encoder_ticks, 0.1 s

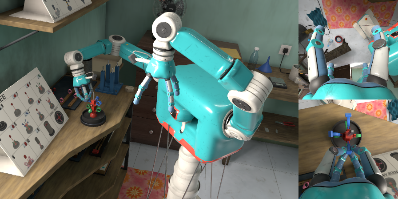R joints 72 88 -65 97 123 -88 33, 417 -386 931, -17 36 -92, 97 -10 -22, 2, tips 0 -8 123, 8 0 123, 0 8 124, -8 0 123. L joints 140 56 -92 70 -47 115 -41, 413 204 1260, 0 0 -100, 0 -100 0, 126, tips 0 73 123, 73 0 123, 0 -73 123, -73 0 123. Torso joints 353. Base. Camera 864 817 1679, -49 -72 -49, -85 51 10
2863,3053,1312,3147,3447,1045,2421,2,0,-8,123,8,0,123,0,8,124,-8,0,123,3644,2691,1006,2848,1514,3357,1580,126,0,73,123,73,0,123,0,-73,123,-73,0,123,353,0,0,2048

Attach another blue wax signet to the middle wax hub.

2860,3054,1312,3154,3446,1051,2424,0,0,-4,121,3,-1,121,0,0,120,-2,-1,121,3644,2691,1006,2848,1514,3357,1580,126,0,73,123,73,0,123,0,-73,123,-73,0,123,353,0,0,2048
